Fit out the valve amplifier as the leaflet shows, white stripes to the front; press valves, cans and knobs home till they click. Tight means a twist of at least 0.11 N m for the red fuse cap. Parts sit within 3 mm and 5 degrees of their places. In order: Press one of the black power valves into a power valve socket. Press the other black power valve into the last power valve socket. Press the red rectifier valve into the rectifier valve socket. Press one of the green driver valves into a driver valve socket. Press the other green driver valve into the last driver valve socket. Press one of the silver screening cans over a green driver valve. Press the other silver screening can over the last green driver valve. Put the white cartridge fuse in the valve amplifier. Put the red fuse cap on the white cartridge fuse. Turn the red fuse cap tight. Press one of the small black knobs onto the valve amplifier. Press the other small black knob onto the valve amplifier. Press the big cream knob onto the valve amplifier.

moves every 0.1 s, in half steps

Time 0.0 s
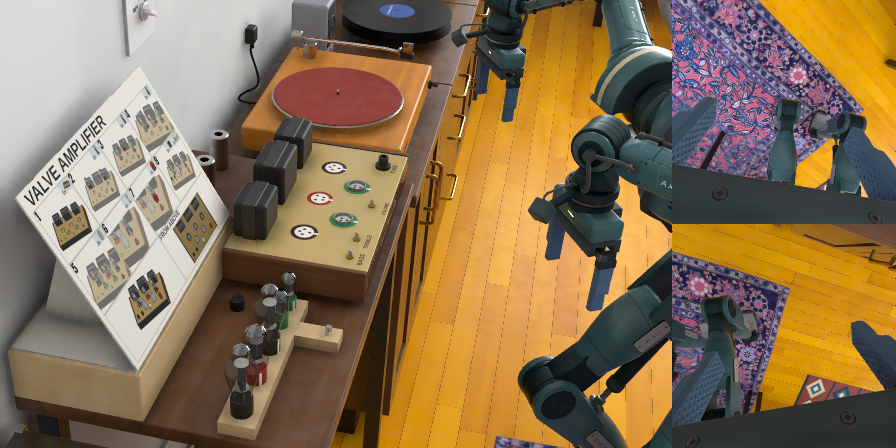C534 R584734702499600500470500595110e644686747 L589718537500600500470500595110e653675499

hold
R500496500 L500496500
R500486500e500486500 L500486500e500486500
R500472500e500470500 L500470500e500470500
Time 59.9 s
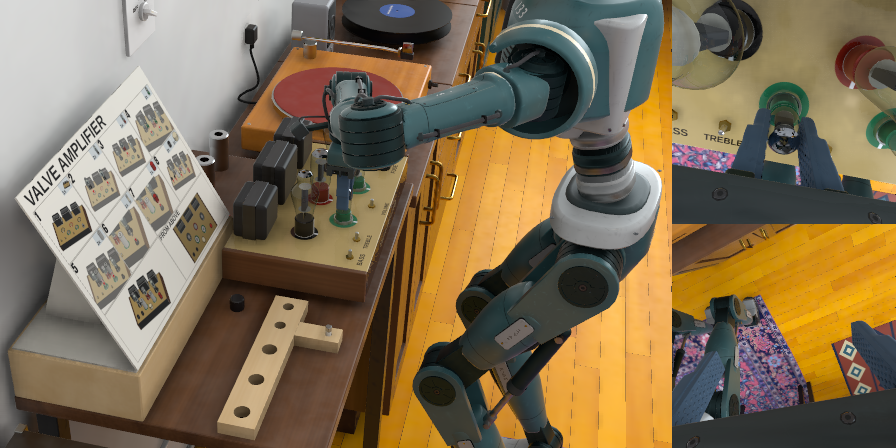C534 R601701774499600500541500591110e675654768 L512751635500600500522500598024e517677562

L500508500
L500504500
L500502500
L500498500
hold
hold
L500498500500500500515
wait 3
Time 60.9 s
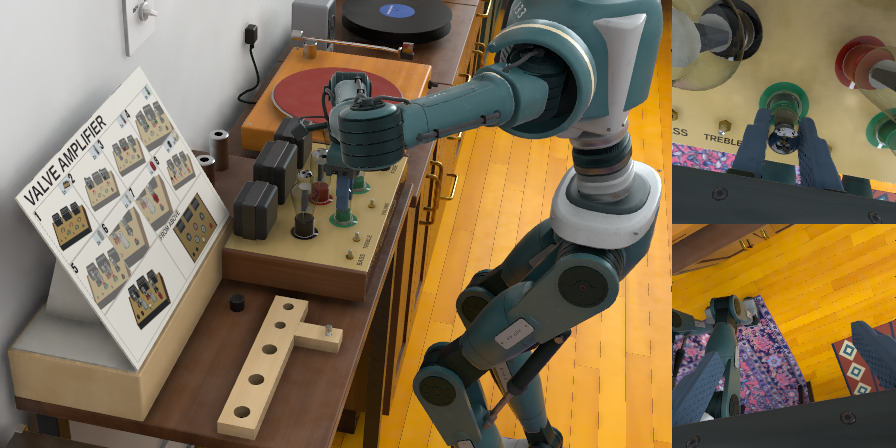C534 R600701774499600500541500591110e675654768 L512751635500600500522500598024e517677562

hold
hold
hold
hold
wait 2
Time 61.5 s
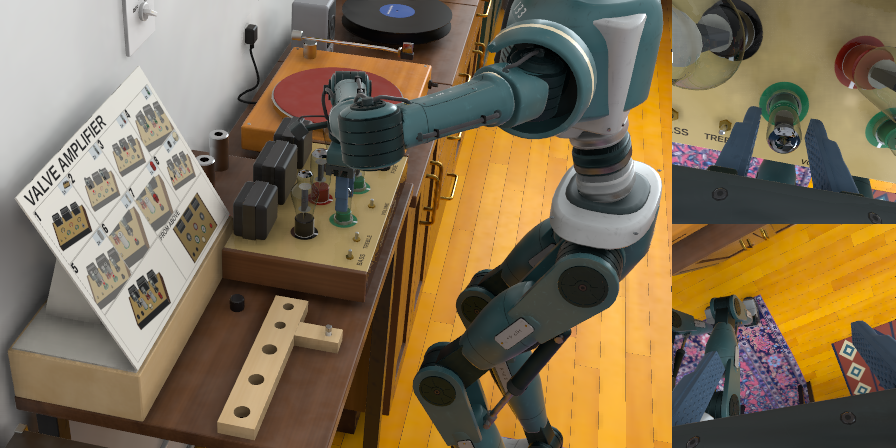C534 R600701774499600500541500591110e675654768 L512751635500600500522500598039e517677562

L500470500
L500438500500498500517
L495416504501498503500
L489412510501496503500
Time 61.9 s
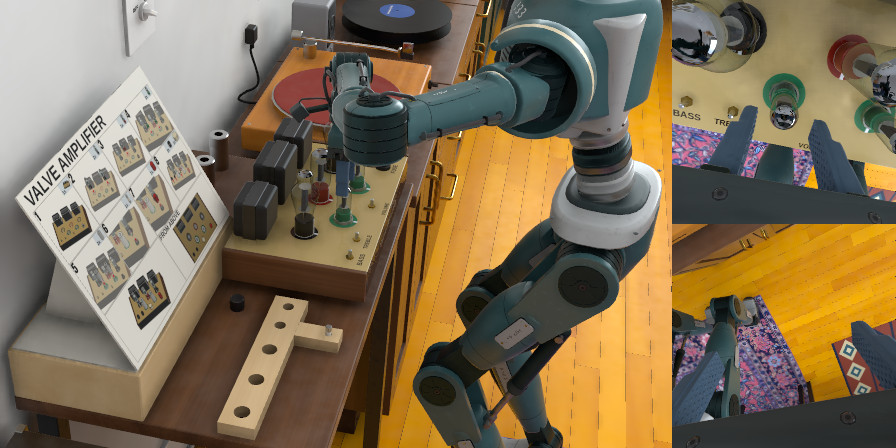C534 R600701774499600500541500591110e675654768 L512742635500600500521500598046e519674561

L471416522499494504500
L453428536501492506500e481464533
L433454552500490507500
L420480560501488510500
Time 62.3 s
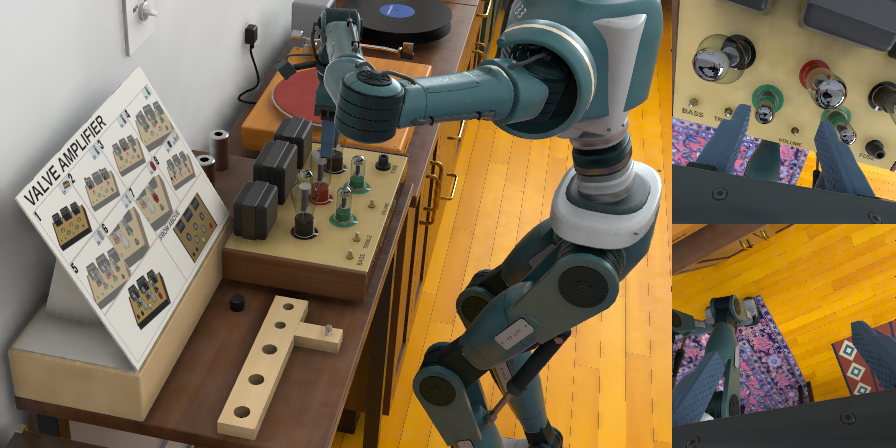C534 R601701774499600500541500591110e675654768 L502725642495600501516500599056e515667567

L415502564501488510500
L413512563502488511500
L415520564502488511500e471498570
L416524562501488513500
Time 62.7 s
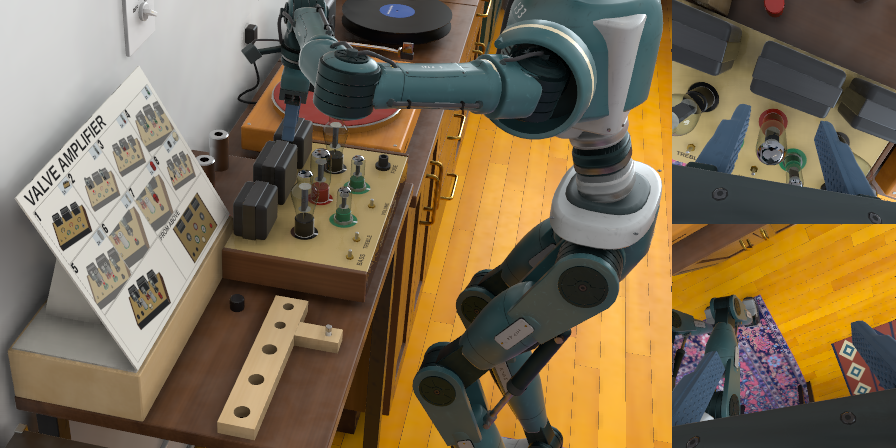C534 R600701774499600500541500591110e675654768 L487726654489599501508500600056e508667582

L414528561501488513500
L417534561501488510500
L418540559500488512500
L421544558500490512500e488520583
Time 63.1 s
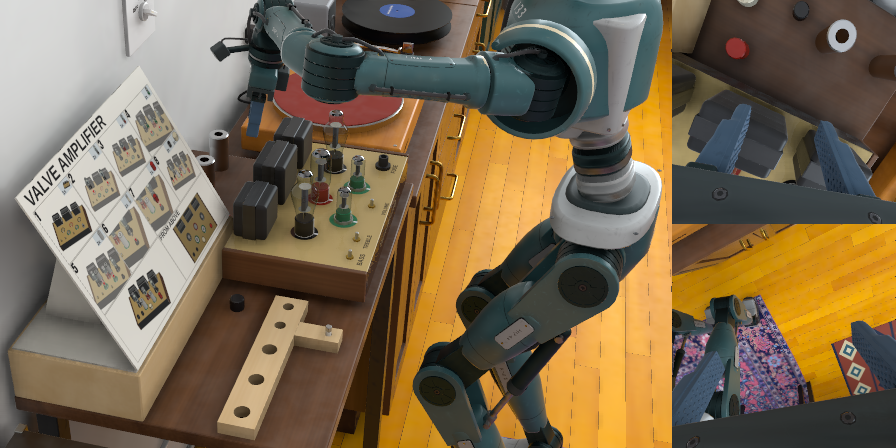C534 R600701774499600500541500591110e675654768 L467733668482598499497500600056e503670598

L423550555500490512500
L425558552500490512500
L438570543501490510500
L452576533500492507500
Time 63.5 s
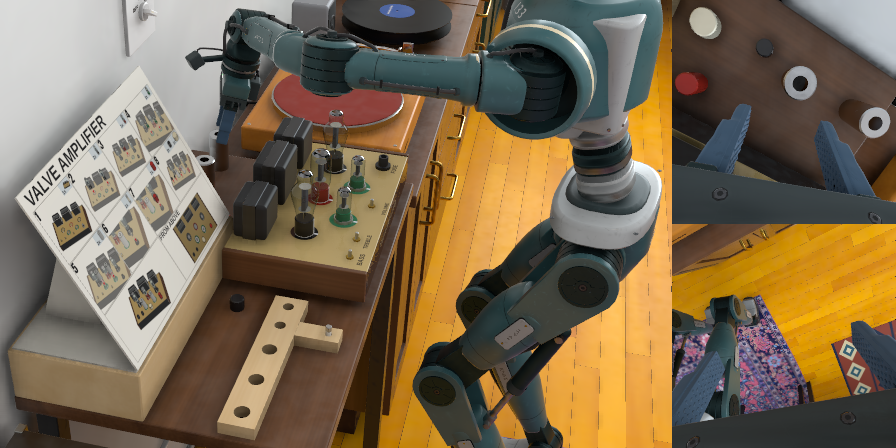C534 R600701774499600500541500591110e675654768 L453744679475597497490500599056e503677616

L471568519500496507500
L487550508
L496528499501500503500
hold
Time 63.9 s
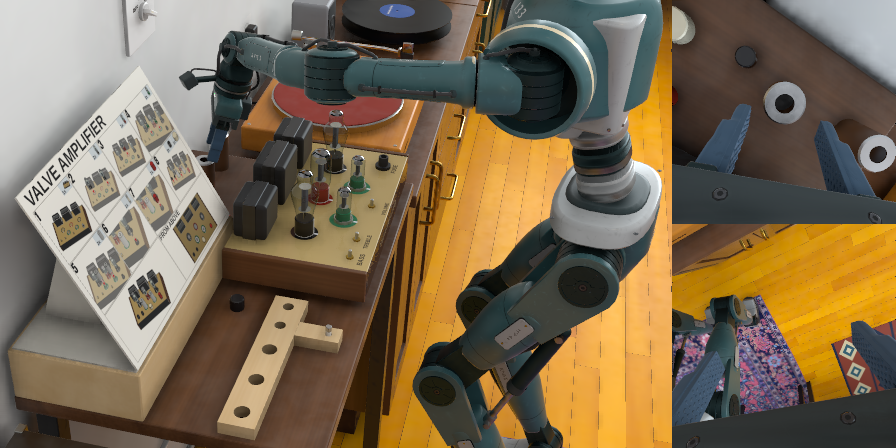C534 R600701774499600500541500591110e675654768 L449754682473596497488500599056e504684622

hold
hold
L488508497
L479518496
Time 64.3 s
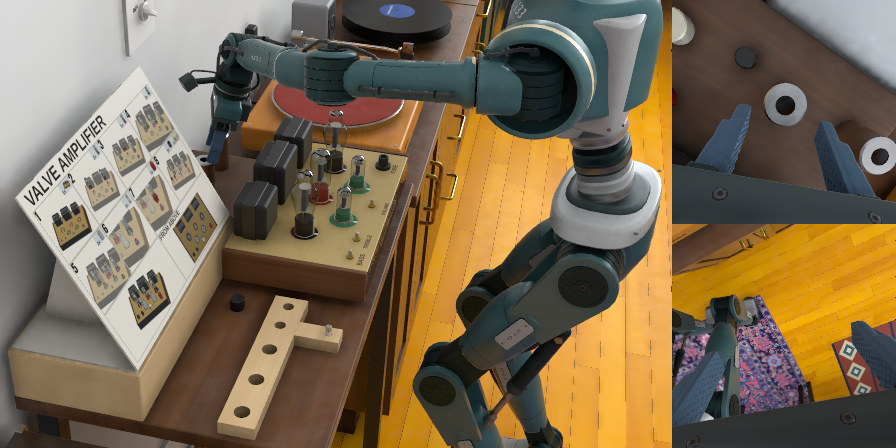C534 R601701774499600500541500591110e675654768 L448755681473596497488500599056e504685623

L478536497
L486548500
L494546498
L498532499
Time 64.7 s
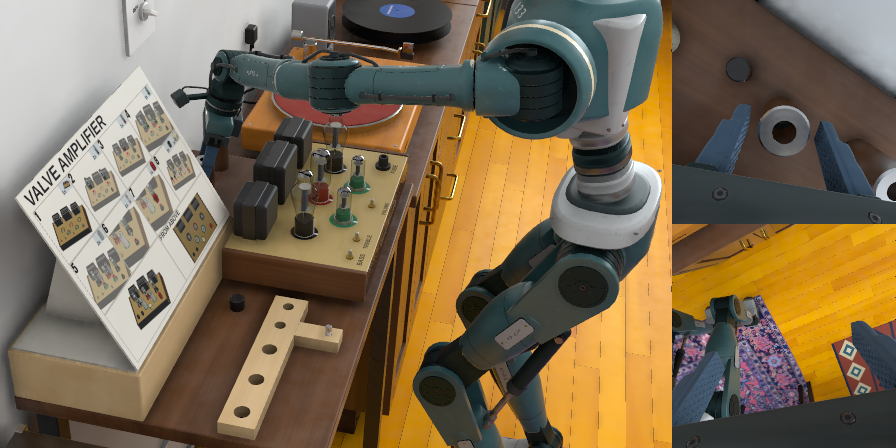C534 R600701774499600500541500591110e675654768 L445764681473596497488500599056e505690627

L498516499
hold
hold
L502498501500500500460
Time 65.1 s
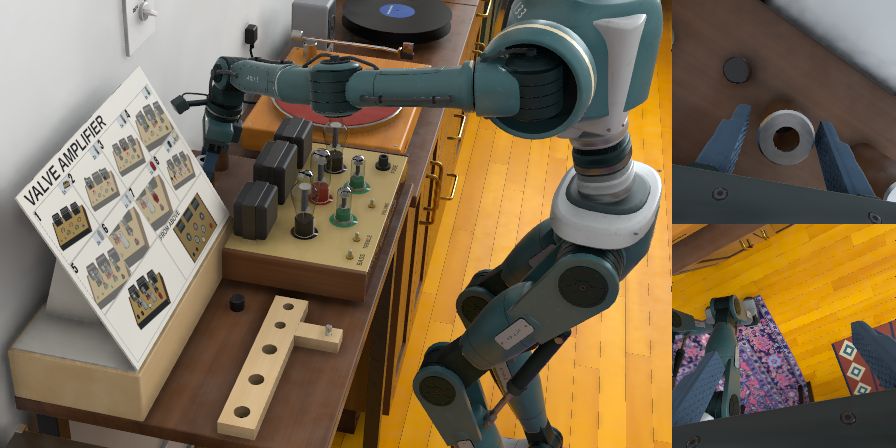C534 R600701774499600500541500591110e675654768 L444766681473596497488500599056e506692627

L500498500500500500460
L500500500500500500460
L500500500500500500460
L500500500
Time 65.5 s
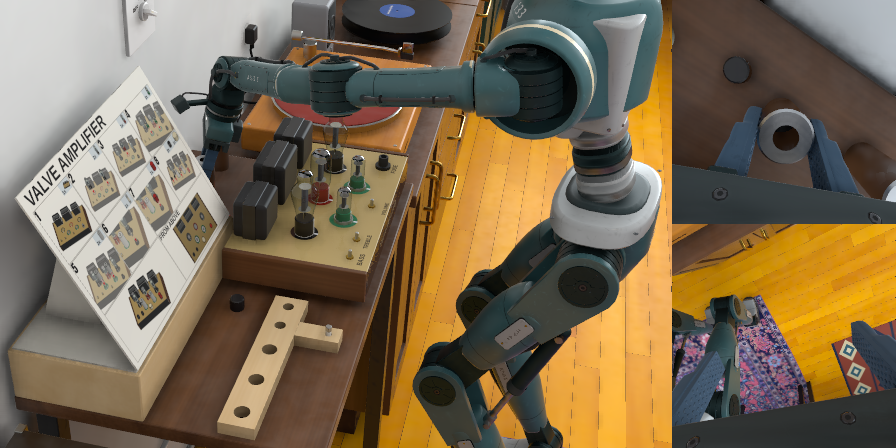C534 R600701774499600500541500591110e675654768 L444766681473596497488500599039e506692627

hold
hold
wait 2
L500494500e498490499
L500484500e496482499
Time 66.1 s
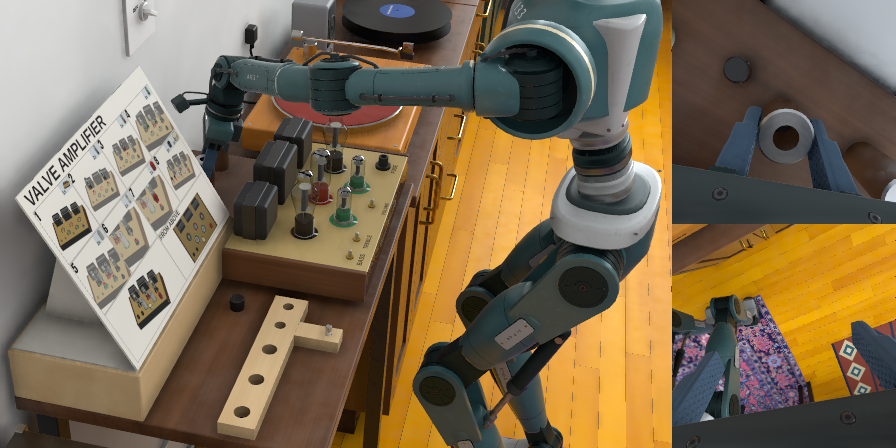C534 R600701774499600500541500591110e675654768 L444765681473596497488500599039e506691627

L501462498
L505440496
L514416490
L523402487500502500500
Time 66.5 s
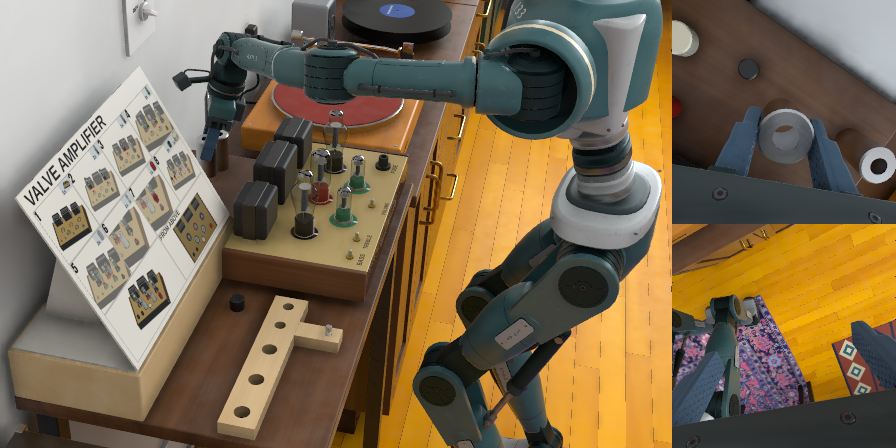C534 R600701774499600500541500591110e675654768 L446751680472596497488500599039e504683622

L534400477
L544406469e496440433
L554414461499502497500e501440429
L562422457
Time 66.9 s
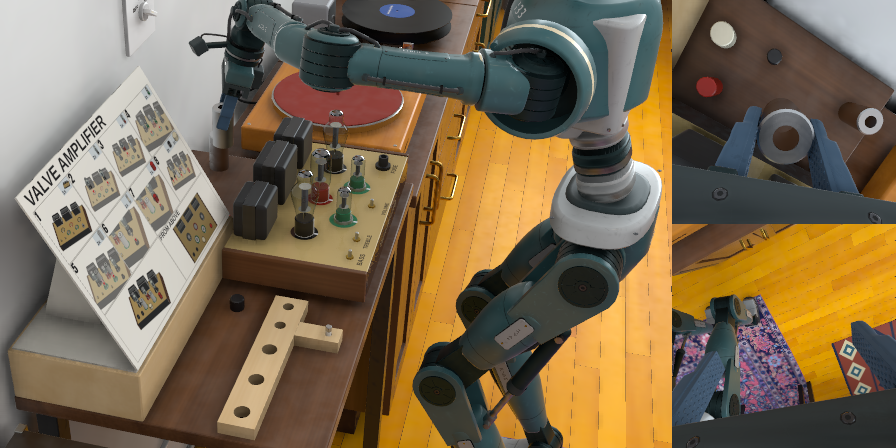C534 R600701774499600500541500591110e675654768 L456732673472596498490500599039e503671608

L570430452499502497500
L573436450498502499500
L577442445498502499500
L581450443498502499500e522472426
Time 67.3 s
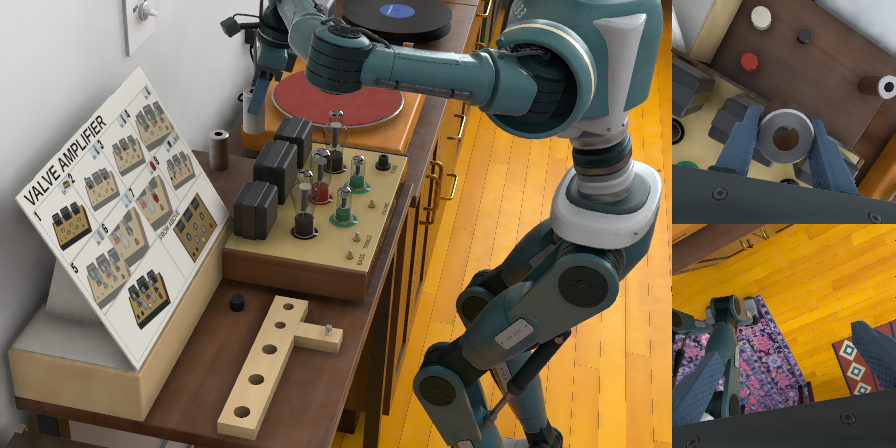C534 R600701774499600500541500591110e675654768 L472719662472596498492500600039e505663592

L583460442499504497500e526476428
L587470440e528484428
L590482439499502497500e530492429
L591494438498502499500
